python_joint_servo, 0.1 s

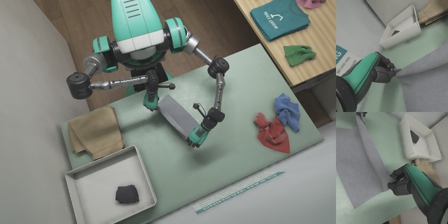R joints 141 26 -102 121 97 -90 120, 411 -15 123, -18 10 -98, 86 -47 -21, 0, tips 18 46 122, 26 58 126, 4 52 124, -13 50 122, -28 52 109. L joints 89 38 -54 78 93 -68 -27, 661 112 123, 9 -17 -98, -50 85 -19, 0, tips 18 -48 121, 21 -61 127, 5 -45 121, -12 -49 122, -28 -50 109. Torso joints 134. Base. Camera 791 -33 1206, -28 6 -96, 29 96 -2
right.servo_j([2.459, 0.446, -1.783, 2.117, 1.697, -1.577, 2.101])
right.gripper.move(0.000)
right.move_thumb(0.018, 0.046, 0.122)
right.move_index(0.026, 0.058, 0.126)
right.move_middle(0.004, 0.052, 0.124)
right.move_ring(-0.013, 0.050, 0.122)
right.move_little(-0.028, 0.052, 0.109)
left.servo_j([1.561, 0.666, -0.945, 1.367, 1.617, -1.189, -0.473])
left.gripper.move(0.000)
left.move_thumb(0.018, -0.048, 0.121)
left.move_index(0.021, -0.061, 0.127)
left.move_middle(0.005, -0.045, 0.121)
left.move_ring(-0.012, -0.049, 0.122)
left.move_little(-0.028, -0.050, 0.109)
torso.move(0.134)
base.move(0.000, 0.000, 0.000)

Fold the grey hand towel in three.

right.servo_j([2.430, 0.499, -1.832, 2.152, 1.639, -1.555, 2.112])
right.move_thumb(0.019, 0.072, 0.108)
right.move_index(0.020, 0.037, 0.117)
right.move_middle(0.004, 0.046, 0.120)
right.move_ring(-0.013, 0.049, 0.122)
left.servo_j([1.542, 0.615, -0.965, 1.329, 1.583, -1.146, -0.480])
left.move_thumb(0.020, -0.073, 0.107)
left.move_index(0.019, -0.035, 0.117)
left.move_middle(0.005, -0.046, 0.121)
